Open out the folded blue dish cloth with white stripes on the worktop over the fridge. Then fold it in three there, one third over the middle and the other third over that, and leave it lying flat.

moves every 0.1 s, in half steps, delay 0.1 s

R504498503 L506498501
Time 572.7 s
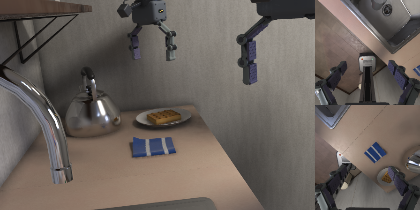C515 R495533476500600500424500565106e538479546 L543530364500600500424500565106e611501400

R504492503 L506494501
R504480503e500476498 L506480501e500476498
R506462503e500460498 L506462501e500458500
R506444503e500442498 L506444501e500440498
R506434503e503428496 L506436503e500432498
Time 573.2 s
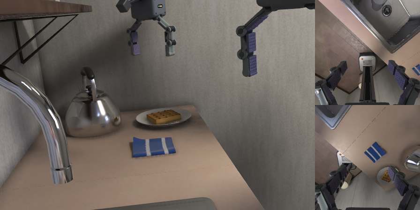C515 R495528476500600500424500565106e538473546 L543525364500600500424500565106e611496400

R506436503e503428496 L506438501e500432498
R504444502e502438496 L506444501e500438498
R504448502e500444498 L504448502e500442498
R502454502e498450498 L504452502e500448500
R504464503e496464500 L504464502e500458500
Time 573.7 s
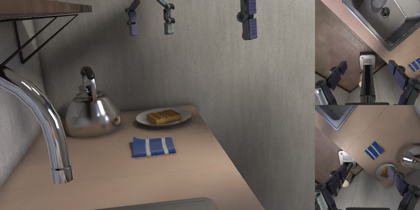C515 R495515476500600500424500565106e538460546 L542512364500600500424500565106e611483400

hold
hold
hold
hold
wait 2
R504500503
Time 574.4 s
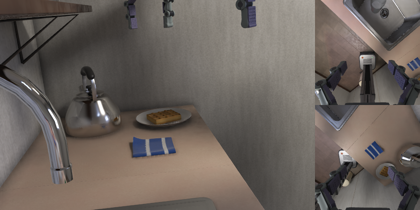C515 R495513476500600500424500565106e538459546 L542510364500600500424500565106e611481400

R499512508502504500500
R490538519504512498500
R478574533507524495500
R472614552511536493500
R476646569517544492500e490618503 Le500490498
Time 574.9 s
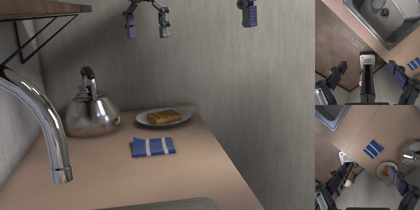C515 R491524481503600504433499574106e536467546 L543510364500600500424500565106e611481400

R492672584523550489500e499638506
R513684595529552488500e513636505
R534678597531550488500
R549658591531544488500
R551624574527536491500
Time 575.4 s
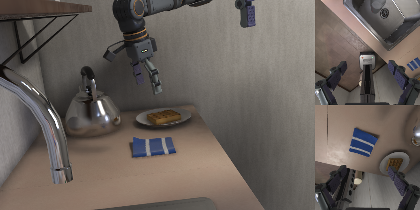C515 R491559497516597517461490592106e537489547 L542510364500600500424500565106e611481400

R543582553521524493500
R526540529
hold
R506500503
hold
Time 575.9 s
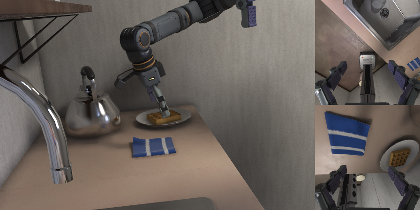C515 R497574506523594526473480594106e542503547 L542510364500600500424500565106e611481400

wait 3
R506496501
R508494503
hold
R506494503
hold
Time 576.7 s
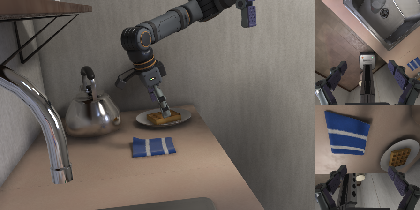C515 R498574506523594526473480594106e541501548 L542510364500600500424500565106e611481400

hold
hold
R506512501494506503479
R506528503488512503460
R506540503484516504460
R506542503482518504460
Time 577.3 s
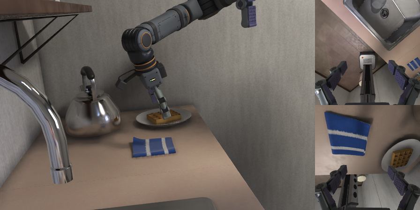C515 R498577506523595521477484596097e541498549 L542510364500600500424500565106e611481400

R506542501482518504460
R506540501483516506460
R504536502485514506463
R504530502488512503500
R504518502490508503500
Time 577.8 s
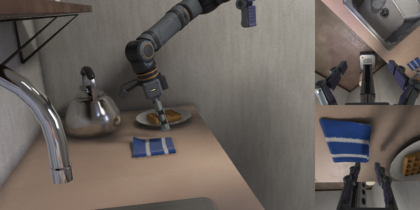C515 R499587506521597507490495599027e542495551 L542510364500600500424500565106e611481400

R504510502494506503500
hold
hold
hold
hold
R504500502
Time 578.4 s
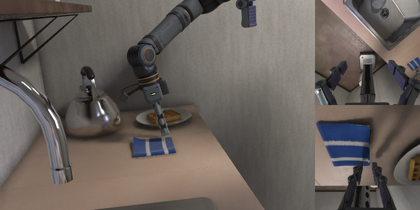C515 R499589506520598503493499600026e542495551 L542510364500600500424500565106e611481400

R504504503
R506510501
R506510501
R506510501
R504510502
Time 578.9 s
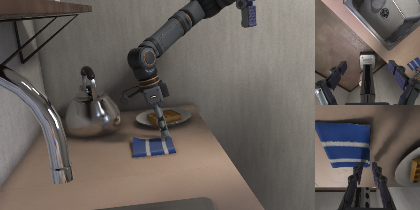C515 R499592506520598503493499600026e544500551 L542510364500600500424500565106e611481400

R504510502
R504512502
R504510502
R504510502
R504496502
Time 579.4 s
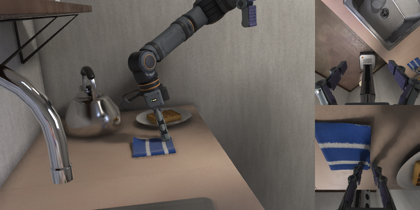C515 R499594506520598503493499600026e546504551 L543510364500600500424500565106e611481400

hold
hold
hold
hold
hold
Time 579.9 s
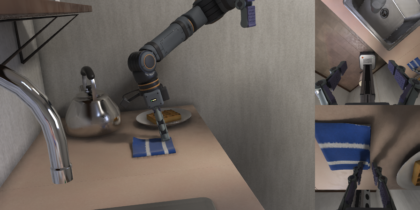C515 R499594506520598503493499600026e545504551 L542510364500600500424500565106e611481400

R504498502
R504500502500500500493
R504500500
R504498498500500500486
R505498495
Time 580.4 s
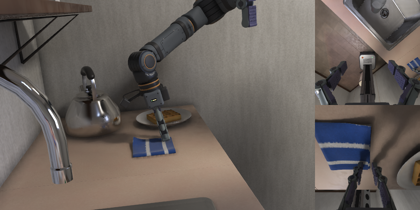C515 R499594506520598503493499600019e546504551 L543510364500600500424500565106e611481400

R505500493500500500481
R505498491
R503498492
R503498494
hold
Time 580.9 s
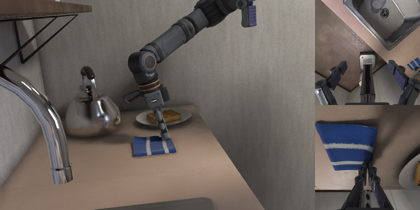C515 R499594504521598503493499600002e546507550 L543510364500600500424500565106e611481400

R504498498
R504496498
R504492498
R506484497
R505472493
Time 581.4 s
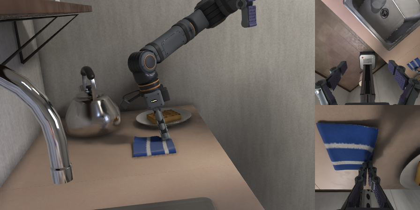C515 R499593503520598503493499600002e546506550 L542510364500600500424500565106e611481400

R505466487
R505472489
R505484495
hold
hold
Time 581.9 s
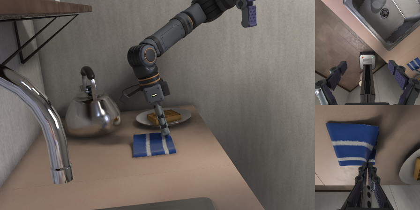C515 R499589501520598503493499600002e544502550 L543510364500600500424500565106e611481400

R504466485508498497500
R506436467516496496500
R508418447518494500500
R511420436515496508500
R513432426508496517500
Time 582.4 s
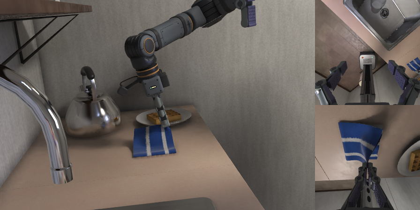C515 R500578493520597512491490599002e543508546 L542510364500600500424500565106e611481400

R516446417503496526500
R517466409497496529500
R517482403495498529500
R516500401491498525500
R514514402488498522500
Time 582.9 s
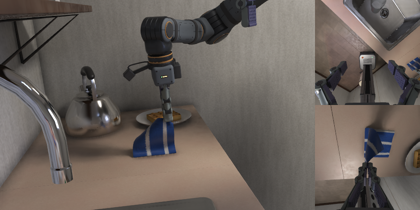C515 R503571474501599511490489599002e548524535 L543510365500600500424500565106e611481400

R513532406490498515500
R512546414493498509500
R512554430
R510556446502498500500
R507556461504500498500
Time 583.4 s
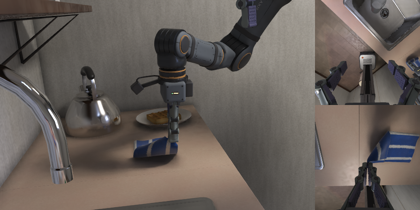C515 R504581456495600507490493599002e558540514 L542510364500600500424500565106e611481400

R504558469507500495500
R505558475507500495500
R503556477507498495512
R506536481503500496500
R504514483500500498500
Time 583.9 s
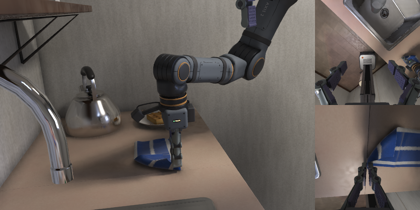C515 R505593450499599512489488599011e562543501 L542510364500600500424500565106e611481400

R505500489494500501500
R503498494488500501500
R505500493486500500500
R505500487484500498500
R506502481488500499500
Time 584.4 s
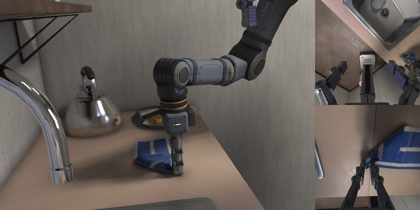C515 R505594447500600504489496599014e562543503 L542510365500600500424500565106e611481400

R503500477490500499500
R505498477
R506490479
R506474483
R503456490
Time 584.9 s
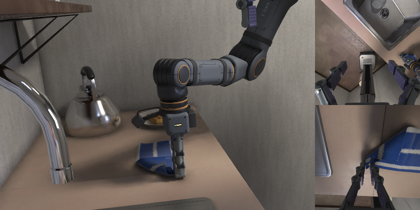C515 R506593443500600500489500599014e562543502 L542510364500600500424500565106e611481400

R502460496
R502476500
hold
hold
hold
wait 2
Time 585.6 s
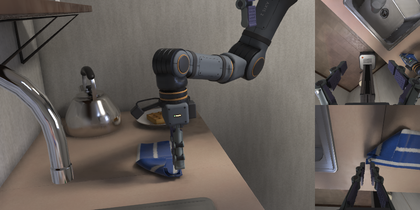C515 R506588442500600500489500599014e561542501 L542510364500600500424500565106e611481400

R502498500
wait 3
R496482515500526500516
R489470529500554500500
R485468542500574500500
R483480546500578500500
R483490544500578500500
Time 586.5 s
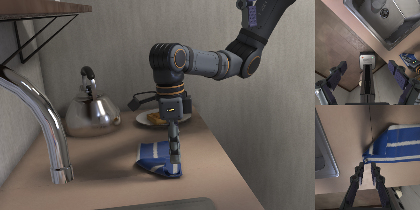C515 R503584447500600500520500598029e558540507 L542510364500600500424500565106e611481400

R483496542502576500500
R483504540504568500500
R484510538504558498500
R487514530504540498500
R494512521504524498500
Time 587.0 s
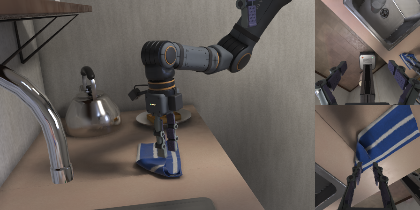C515 R499585455501600501567498575030e554537514 L542510364500600500424500565106e611481400

hold
hold
hold
hold
R502498502
R502500502
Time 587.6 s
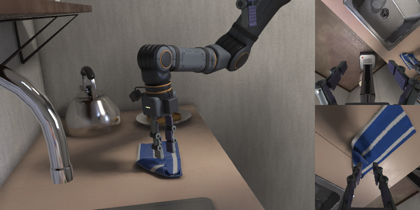C515 R498586457502600503572496570030e554537514 L542510364500600500424500565106e611481400

R502502504
R504506502
R504510502
R504512500
R502512500
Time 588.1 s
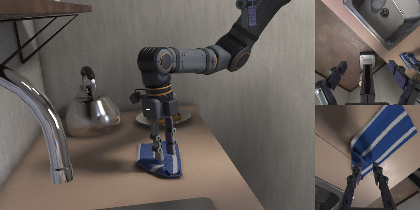C515 R498588458502600503572496570030e555537514 L542510364500600500424500565106e611481400

R502510500
R504510500
R504510502
R504512502
R502512502
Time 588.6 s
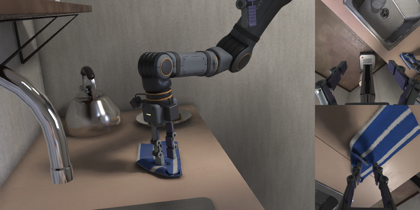C515 R498592458503600503571496570030e555538513 L542510364500600500424500565106e611481400

R502512500
R502512500
R504510500
R504510502
R504498502
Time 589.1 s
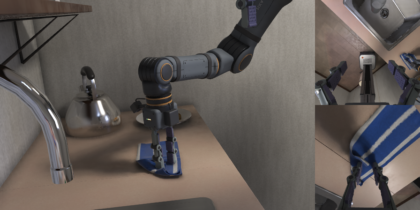C515 R498594457502600502572497570030e556539513 L543510364500600500424500565106e611481400

hold
hold
R502498500
hold
hold
hold
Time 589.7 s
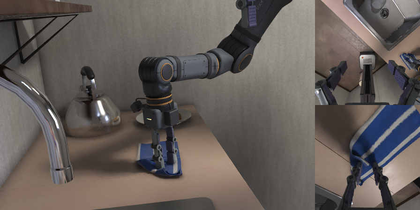C515 R498594457502600502572497570030e556539513 L543510364500600500424500565106e611481400

R502500500500500500492
R500500498
R498500496500500500485
R497500494
R497500494500500500483
R495498495
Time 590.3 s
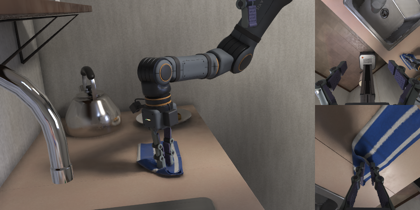C515 R497594457502600502571497570013e556538511 L542510364500600500424500565106e611481400

R495498495
R495498495
R497498494
hold
R502496498
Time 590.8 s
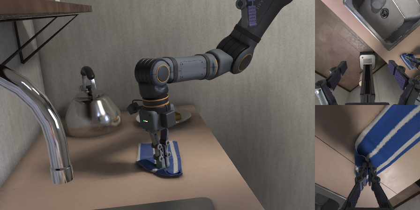C515 R496594455503600502572496570002e555538509 L542510364500600500424500565106e611481400

R502490500
R500482498
R495472495
R493466491
R495472493
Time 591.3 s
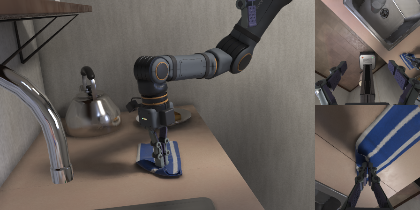C515 R495591455502600502571497570002e554538508 L542510364500600500424500565106e611481400

hold
hold
hold
R480488486503498496500
R458480471509494493500
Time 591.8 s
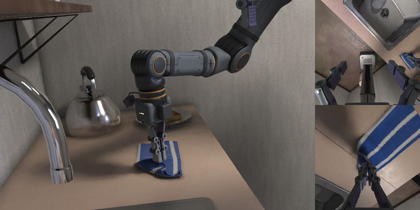C515 R494589454503600502571496570002e552537507 L542510364500600500424500565106e611481400

R444490456
R446512454506494497500
R457532463
R471538475500496502512
R484526486498496504500
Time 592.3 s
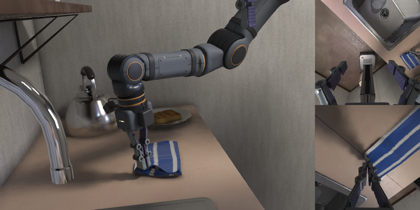C515 R484590446507599507569490572002e546530490 L542510364500600500424500565106e611481400

R491510491497498504500
R497500494495498507500
R499498494493500507500
R497500492493500507500
R493502491493500507500
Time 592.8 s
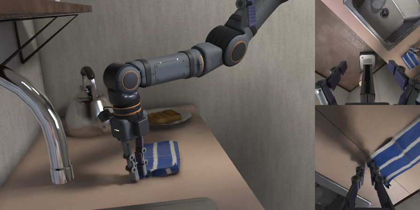C515 R481593443504600504568495573014e546529487 L542510364500600500424500565106e611481400

R491502489493500507500
R493500491
R493496491
R495490491498500502500
R495472491
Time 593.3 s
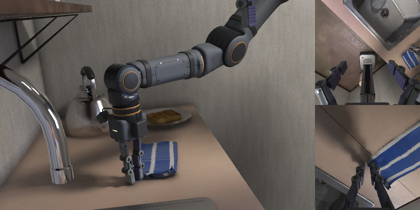C515 R478594441501600500568499573014e545528486 L542510364500600500424500565106e611481400

R499454494
R500458498
hold
hold
hold
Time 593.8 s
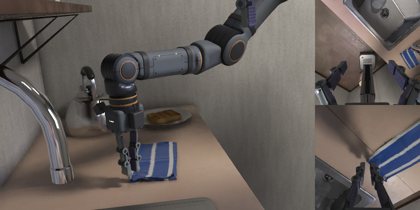C515 R477588440500600500568500573014e545528487 L542510364500600500424500565106e611481400

hold
R514492502500472500506
R525488503500442500514
R531486504500422500500
R533488506500416500500
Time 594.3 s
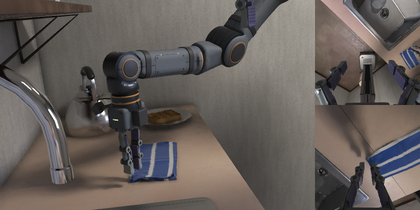C515 R480587440500600500546500589027e546530489 L542510364500600500424500565106e611481400

R533490506500416500500
R533492506500416500500
R531494506500416500500
R531496504500416500500
R533496504500416500500
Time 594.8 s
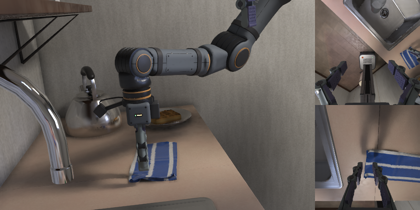C515 R486586441500600500483500599028e550534494 L542510364500600500424500565106e611481400

R533498504502416500500
R533496504500416500500
R533498506500416500500
R531498506500416498500
R531498506502416498500
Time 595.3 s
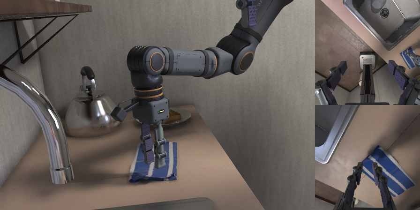C515 R492586442500600500432500573028e553537497 L542510364500600500424500565106e611481400

R533500504500416498500
R537504506500416500500
R539512505500426498500
R537516506500438498500
R529514505500458496500
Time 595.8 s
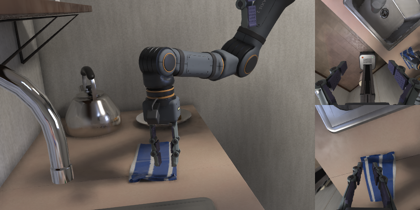C515 R500588443501600500401501516028e557540501 L542510364500600500424500565106e611481400

R519508504500474498500
R510504501500488498500
hold
hold
hold
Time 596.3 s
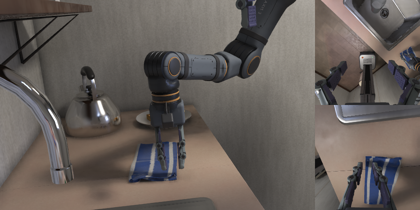C515 R502589444502600500400502504028e558541501 L542510364500600500424500565106e611481400

R502496502
hold
R500500502
R498504502
R498508500
R500510500
R502512500
R504512502
